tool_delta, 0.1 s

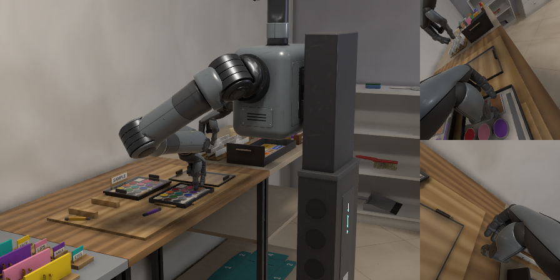R -11 480 2190, 0 100 1, -81 -1 59, 16, tips 17 30 124, 25 63 124, 6 63 124, -13 40 67. L -49 573 1906, 2 100 -1, -27 0 -96, 9, tips 15 -27 124, 25 -60 125, 6 -44 64, -13 -42 56. Base. Camera 611, 0 21 98, 100 1 0

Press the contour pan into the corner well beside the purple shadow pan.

R500500500t500500500i500500500m500500500r500500499 L500501500500500500491t503490497i500506498m500500501r500500501 B500500500
